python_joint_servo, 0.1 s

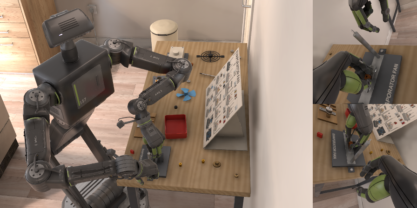R joints 71 42 -74 91 102 -66 -41, 479 -110 933, -6 1 -100, 10 99 0, 24, tips 15 27 124, 24 66 125, 6 67 125, -10 40 66, -21 39 60. L joints 73 30 -93 126 34 -84 84, 401 28 904, 0 -1 -100, -97 24 0, 7, tips 15 -37 124, 24 -60 125, 6 -58 125, -11 -43 56, -22 -42 51. Torso joints 437. Base. Camera 1207 -816 2193, -51 56 -65, 78 62 -7
right.servo_j([1.234, 0.729, -1.292, 1.584, 1.781, -1.151, -0.721])
right.gripper.move(0.024)
right.move_thumb(0.015, 0.027, 0.124)
right.move_index(0.024, 0.066, 0.125)
right.move_middle(0.006, 0.067, 0.125)
right.move_ring(-0.010, 0.040, 0.066)
right.move_little(-0.021, 0.039, 0.060)
left.servo_j([1.271, 0.531, -1.626, 2.194, 0.592, -1.468, 1.468])
left.gripper.move(0.007)
left.move_thumb(0.015, -0.037, 0.124)
left.move_index(0.024, -0.060, 0.125)
left.move_middle(0.006, -0.058, 0.125)
left.move_ring(-0.011, -0.043, 0.056)
left.move_little(-0.022, -0.042, 0.051)
torso.move(0.437)
base.move(0.000, 0.000, 0.000)

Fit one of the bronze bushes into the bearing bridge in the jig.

right.move_thumb(0.015, 0.028, 0.124)
right.move_middle(0.006, 0.066, 0.126)
left.gripper.move(0.000)
left.move_thumb(0.016, -0.041, 0.123)
left.move_index(0.023, -0.058, 0.125)
left.move_middle(0.006, -0.055, 0.124)
left.move_little(-0.022, -0.041, 0.051)
